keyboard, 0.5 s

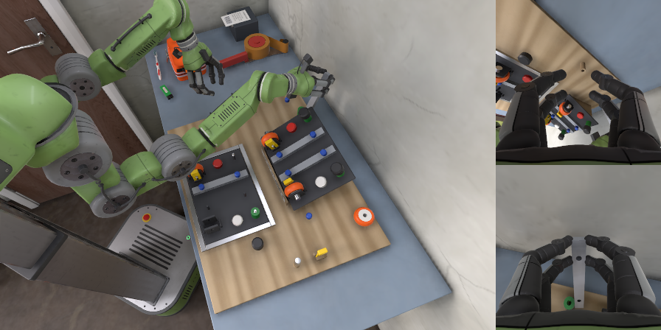R 189 684 688, 77 42 48, 54 -2 -84, 15, tips 18 -14 146, 18 17 146, -18 16 145, -18 -15 145. L -174 690 692, 26 95 -16, 51 0 86, 37, tips 18 26 146, 18 -26 147, -18 -26 147, -18 26 147. Base. Camera 856, -7 87 49, 100 8 0

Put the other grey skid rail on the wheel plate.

R> a10 w12 x15 middle 0 1 1 L> x1
